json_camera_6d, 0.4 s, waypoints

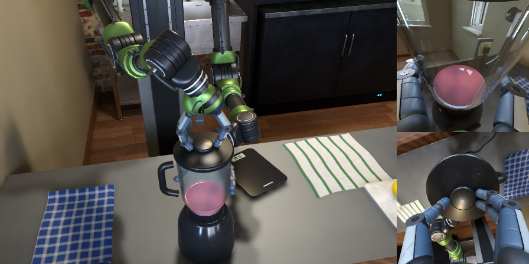R 12 24 827, 2 81 59, -100 1 2, 47, tips 0 -33 146, 12 32 147, -12 31 147. L 17 133 917, -28 70 -65, -96 -15 25, 126, tips 0 74 145, 12 -76 146, -12 -76 146. Camera 892, -3 -81 -59
{"right": {"position": [0.012, 0.024, 0.827], "rotation": [-0.010, 0.589, -0.808, -1.000, 0.009, 0.020], "gripper": 0.047, "thumb": [0.000, -0.033, 0.146], "index": [0.012, 0.032, 0.147], "middle": [-0.012, 0.031, 0.147]}, "left": {"position": [0.017, 0.133, 0.917], "rotation": [-0.083, -0.694, -0.715, -0.956, -0.147, 0.253], "gripper": 0.126, "thumb": [0.000, 0.074, 0.145], "index": [0.012, -0.076, 0.146], "middle": [-0.012, -0.076, 0.146]}}

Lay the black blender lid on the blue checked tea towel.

{"right": {"position": [0.012, 0.024, 0.827], "rotation": [-0.011, 0.589, -0.808, -1.000, 0.010, 0.020], "gripper": 0.029, "thumb": [0.000, -0.012, 0.140], "index": [0.012, 0.018, 0.144], "middle": [-0.012, 0.017, 0.144]}, "left": {"position": [0.016, 0.133, 0.917], "rotation": [-0.083, -0.694, -0.715, -0.956, -0.146, 0.253], "gripper": 0.125, "thumb": [0.000, 0.071, 0.146], "index": [0.012, -0.074, 0.147], "middle": [-0.012, -0.071, 0.147]}}
